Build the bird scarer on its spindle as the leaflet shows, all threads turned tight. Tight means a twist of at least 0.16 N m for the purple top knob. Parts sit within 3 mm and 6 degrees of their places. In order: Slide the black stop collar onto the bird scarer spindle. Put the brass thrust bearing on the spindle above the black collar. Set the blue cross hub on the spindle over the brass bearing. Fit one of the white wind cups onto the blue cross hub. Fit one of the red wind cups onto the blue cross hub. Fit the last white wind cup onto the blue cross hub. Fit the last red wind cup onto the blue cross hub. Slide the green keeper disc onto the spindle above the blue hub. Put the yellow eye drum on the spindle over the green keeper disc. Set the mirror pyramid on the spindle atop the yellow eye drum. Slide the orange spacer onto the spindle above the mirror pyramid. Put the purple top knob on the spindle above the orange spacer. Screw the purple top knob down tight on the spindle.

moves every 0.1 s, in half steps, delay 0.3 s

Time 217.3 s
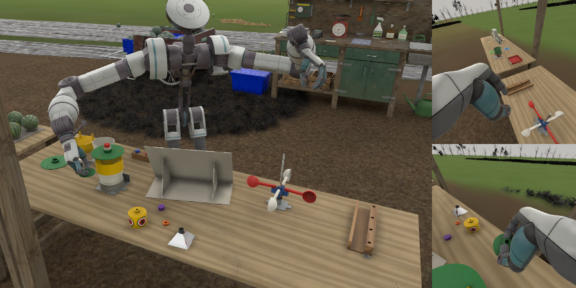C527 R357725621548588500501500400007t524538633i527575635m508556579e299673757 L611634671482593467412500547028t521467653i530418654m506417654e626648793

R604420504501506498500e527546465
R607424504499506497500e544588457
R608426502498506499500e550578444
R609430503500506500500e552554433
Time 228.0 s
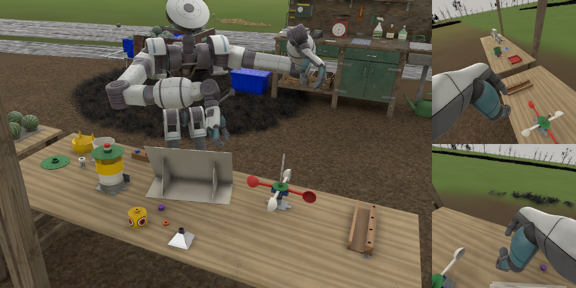C527 R507684613539591484464499407020t524530633i525587635m508554593e388652676 L611634671482593467412500547028t521467653i530418654m506417654e626648794

R398444478e420472525
R399448481502498504500e424474527
R401446480e428474528
R409452483502498501500e438478527
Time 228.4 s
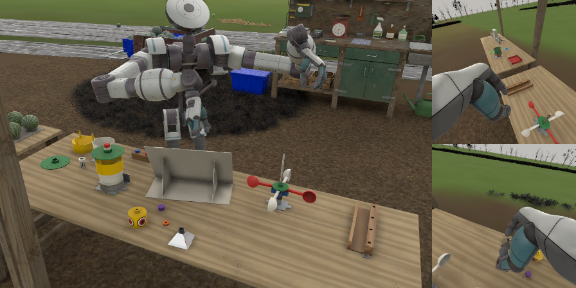C527 R486673609537592486465500406020t524530633i525587635m508554593e371645679 L611634671482593467412500547028t521467653i530418654m506417654e626648794

R421462483502498501500
R444468488
R467484493
R488494497501500503500
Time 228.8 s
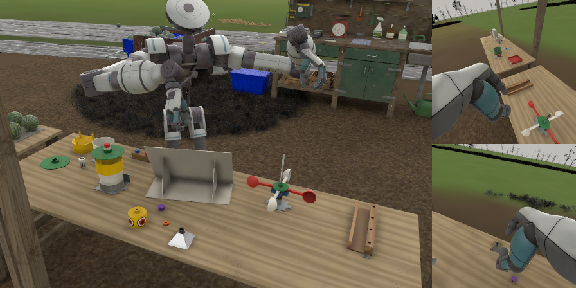C527 R466663606536592487466500406020t524530633i525587635m508554593e356641685 L611634671482593467412500547028t521467653i530418654m506417654e626648793

hold
R501500498
R500500500500500500500
hold
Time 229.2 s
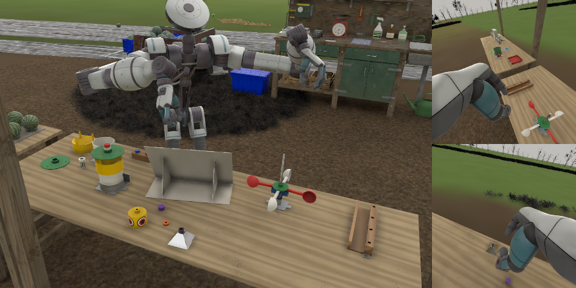C527 R460659604535593488467500406020t524530633i525587635m508554593e351639688 L611634671482593467412500547028t521467653i530418654m506417654e626648794

B500501497
B499504492
B499507486
B499510480
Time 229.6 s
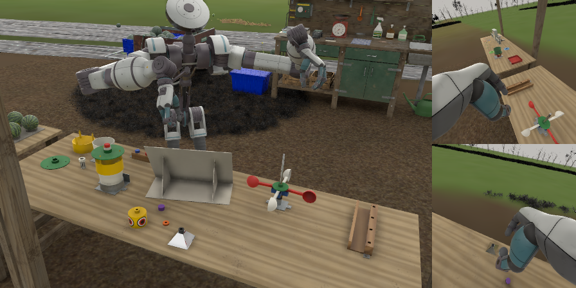C527 R460659604535593488467500406020t524530633i525587635m508554593e351639688 L611634671482593467412500547028t521467653i530418654m506417654e626648794

B498513474
B498517469
B498519463
B498522458
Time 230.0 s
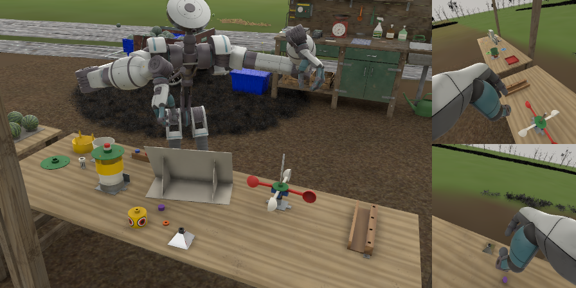C527 R453659606535593486463500407020t524530633i525587635m508554593e348639692 L607634665481593468414500551028t521467653i530418654m506417654e627648789

B497524452
B497527448
B497529443
B497531439
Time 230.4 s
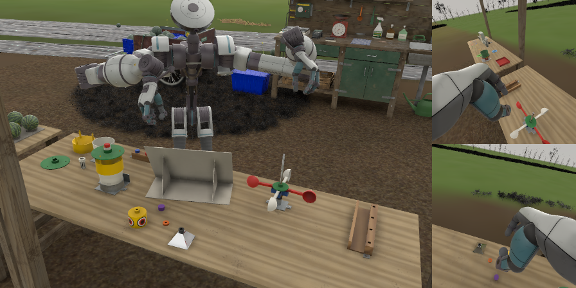C527 R438659610533593482453500412020t524530633i525587635m508554593e343639707 L597634653477593470420500560028t521467653i530418654m506417654e630648774

B497533435
B497535431
B497537428
B497538425
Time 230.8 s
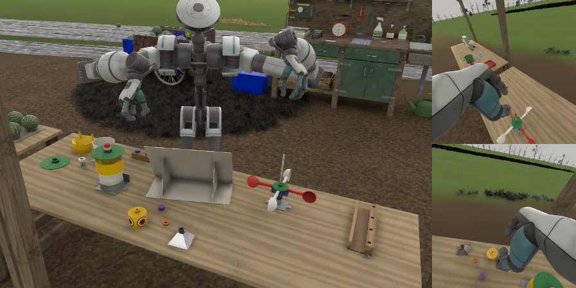C527 R415659620530593477439500421020t524530633i525587635m508554593e338639730 L579634636473593474431500573028t521467653i530418654m506417654e631648751

B497539423
B497540421
B497541419
B497542418
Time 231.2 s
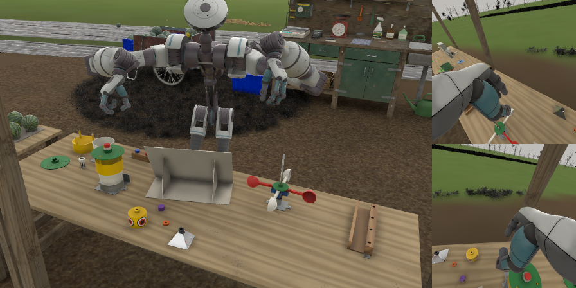C527 R389659638524593471424500435020t524530633i525587635m508554593e336639761 L553634619468593481448500585028t521467653i530418654m506417654e628648722

B496543417
B496543416
B497543416
B497542417
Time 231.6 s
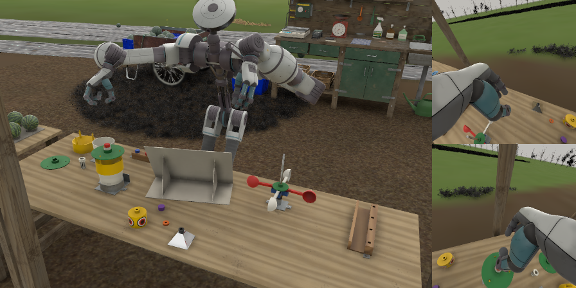C527 R365659664517593467411500454020t524530633i525587635m508554593e342639795 L520634608464593489469500595028t521467653i530418654m506417654e617648690

B497542418
B497541419
B497540421
B497539424
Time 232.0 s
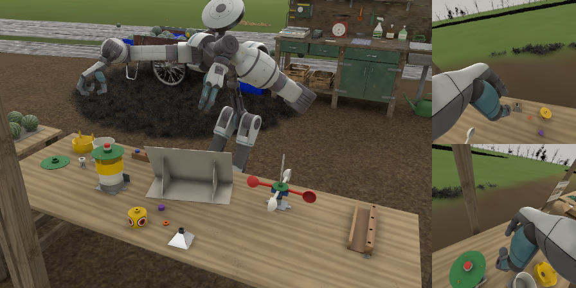C527 R347659695509593463403500477020t524530633i525587635m508554593e356639828 L485634604463593497492500600028t521467653i530418654m506417654e599648661

B497538426
B497536429
B497534432
B497533436
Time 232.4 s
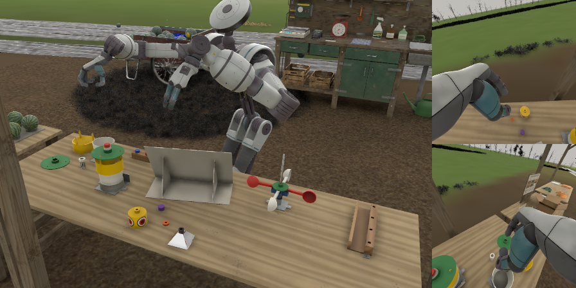C527 R338659727500593462400500499020t524530633i525587635m508554593e376639855 L452634608463593506515500599028t521467653i530418654m506417654e575648638

B497531440
B497528444
B497525449
B497523454
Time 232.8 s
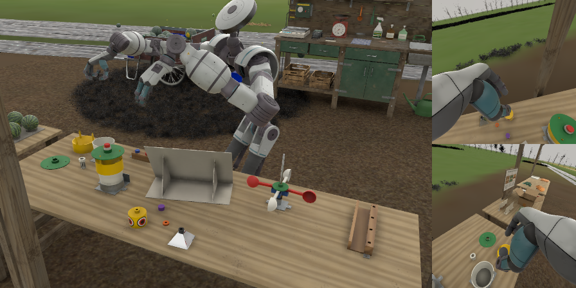C527 R336659756493593463402500518020t524530633i525587635m508554593e399639875 L424634617465593513533500594028t521467653i530418654m506417654e551648623

B497521459
B498518465
B498515470
B499513476
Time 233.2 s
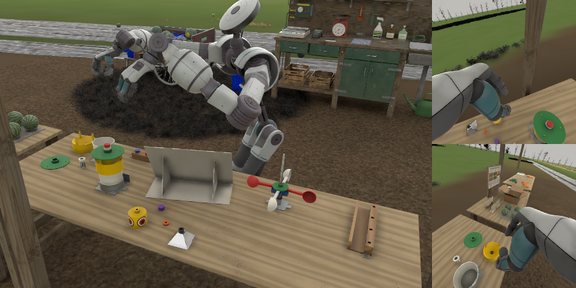C527 R338659778488593464405500532020t524530633i525587635m508554593e418639887 L406634627467593517546500589028t521467653i530418654m506417654e531648615

B499510481
B499506488
B499503494
hold
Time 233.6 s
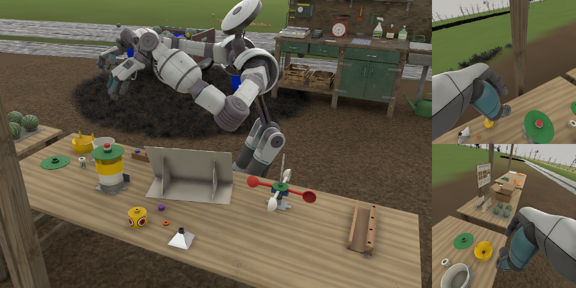C527 R340659789485593466408500540020t524530633i525587635m508554593e430639892 L396634634469593520553500585028t521467653i530418654m506417654e518648611

hold
hold
hold
Li499499500
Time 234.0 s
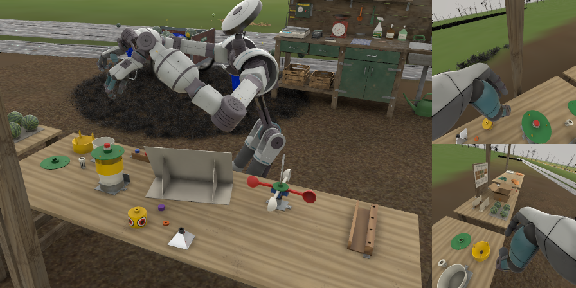C527 R341659792484593466409500541020t524530633i525587635m508554593e433639893 L394634636469593521555500584028t521467653i530418654m506417654e515648610

Lt500506502i499491502m500506497
Lt500521503i497475503m501520482
Lt500535502i494466501m501525462
Lt500538498i493467498m502520450
Lt501528496i495476495m501509463
Lm501501480
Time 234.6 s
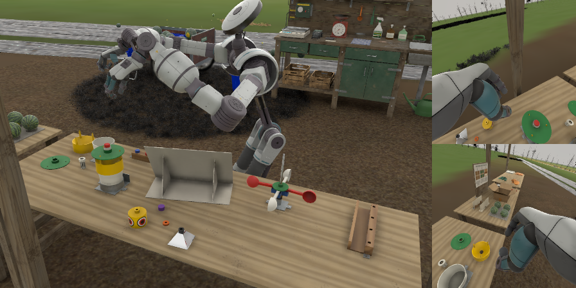C527 R341659792485593466409500541020t524530633i525587635m508554593e433639893 L394634636469593521555500584037t521474655i529408657m507426648e515648610

Lt500506498i499494498m500500491
hold
hold
hold
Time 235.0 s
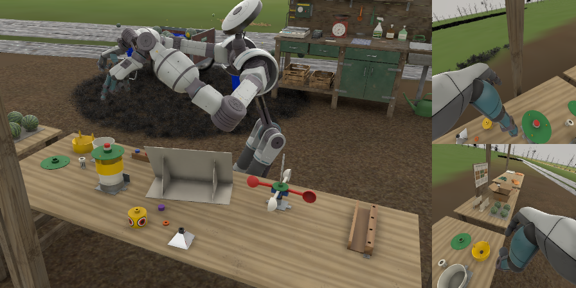C527 R341659792485593466409500541020t524530633i525587635m508554593e433639893 L394634636469593521555500584083t522512652i522372653m508445598e515648610

hold
L502508497t500493502i499508502
L503516492t500489502i499512502
L507532485500498500500t500487501i500514501
L509548478502498501500t500488500i500512500
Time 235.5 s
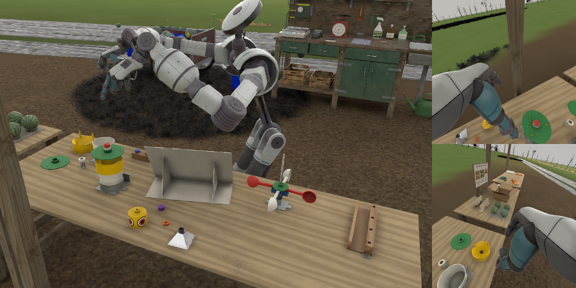C527 R341659792485593466409500541020t524530633i525587635m508554593e433639893 L394634636469593521555500584086t521514652i522370653m508445593e515648610

L514570471502496501500t500490500i500510500
L516580463501494503500t500490500i500510500
L519588462501494503500t500490499i500511494
L520590461502494504500t500490494i501511488e570508487
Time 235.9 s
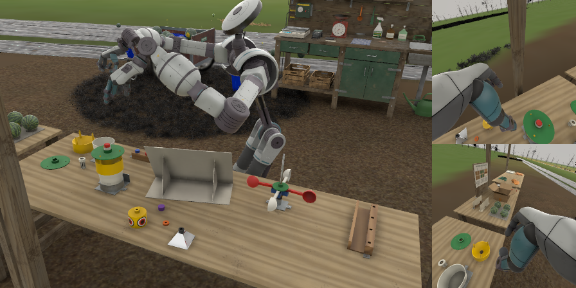C527 R341659792485593466409500541020t524530633i525587635m508554593e433639893 L395640633469593520554500584064t522500653i521386654m508445593e519650609

L518592460503494502500t502489486i503510483e570498487
L518592460501494503500t502489482i503508487e563498490
L518590460501494503500i502509493e559498493
L517590461502494504500t501494493i501503498
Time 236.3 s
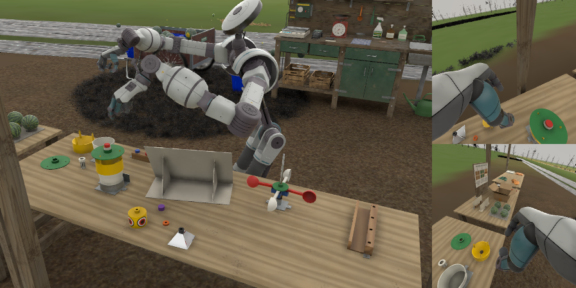C527 R341659792485593466409500541020t524530633i525587635m508554593e433639893 L399658625466592520551500586043t522487652i522401648m508445593e533653606

L518588460502492504500t500495497i500503499
L520592461501492503500t500497499i500504500
L521592459501494503500
L520590458501494503500t500498500
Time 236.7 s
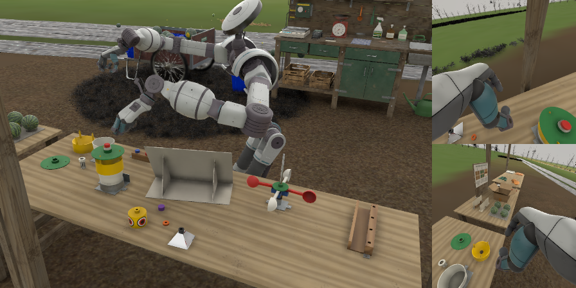C527 R341659792484593466409500541020t524530633i525587635m508554593e433639893 L402676617463591520547500588027t524476634i525412636m508445593e545653604

L520588458502492504500t500497500
L520588458502492504500t501496499i501504498m501500499
L522588455501492503500t500499500i500500499m501500500
L522588455501494503500
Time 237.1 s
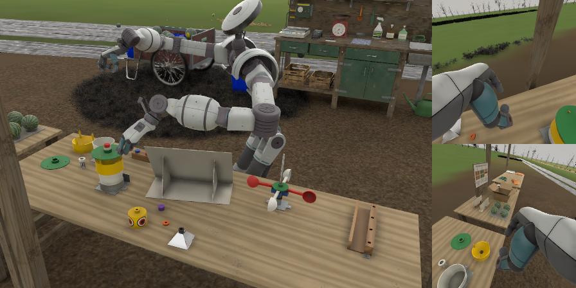C527 R341659792485593466409500541020t524530633i525587635m508554593e433639893 L406695609461590519543500590022t524472633i525415636m508445593e553652604

L522586455501494503500t500499501
L523586453501494503500t500499500i500499501
L522586455501494503500
L520588458501494503500
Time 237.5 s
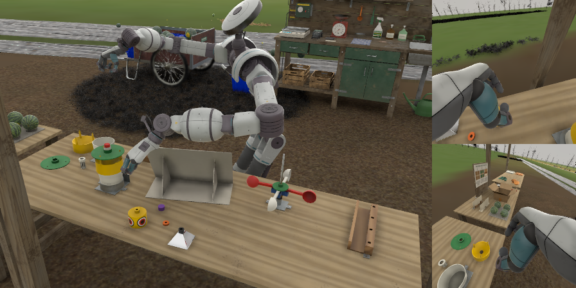C527 R341659792485593466409500541020t524530633i525587635m508554593e433639893 L410713600458589518538500592018t524470633i526416635m509445593e557652604

L515592465501494503500e493518503
L513590473499494502500
L508578484499496502500
L506570494500496500500
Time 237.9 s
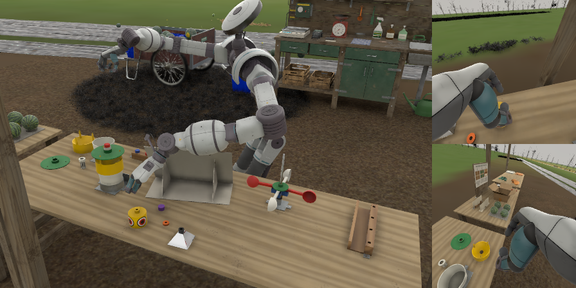C527 R341659792484593466409500541020t524530633i525587635m508554593e433639893 L414730590456588517535500594018t524469633i526415635m509445593e559655605

L501546498
L500526500
L500512500
hold
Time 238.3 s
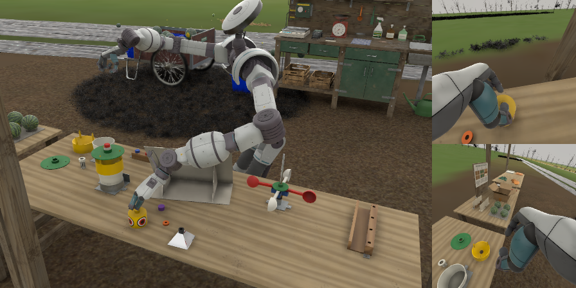C527 R341659792485593466409500541020t524530633i525587635m508554593e434639893 L416747586455588516532500595018t524469633i526415635m509445593e557660605

hold
hold
L500502500
L500506500
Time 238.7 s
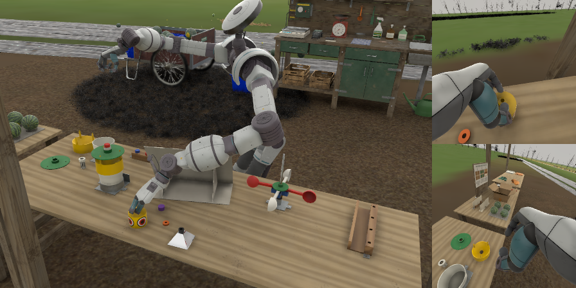C527 R341659792485593466409500541020t524530633i525587635m508554593e434639893 L415751586454588515532500595018t524469633i526415635m509445593e556662606

L500510500
L500510500
L500512500
L500512500
L500512500
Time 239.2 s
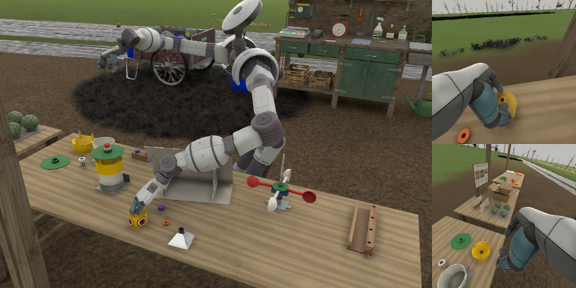C527 R341659792485593466409500541020t524530633i525587635m508554593e434639893 L415752586455588515532500595018t524469633i526415635m509445593e556663606

L501512498
L501512498
L500512500
L500512500
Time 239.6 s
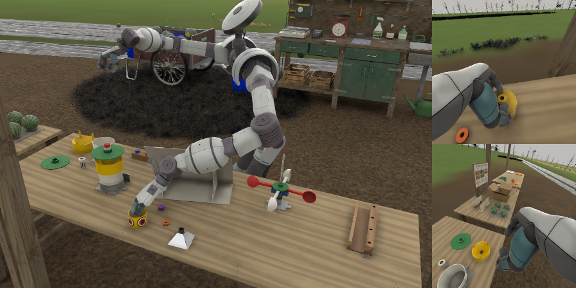C527 R341659792485593466409500541020t524530633i525587635m508554593e434639893 L415755586454588515532500595018t524469633i526415635m509445593e555664606

L500512500
L500500500
hold
hold
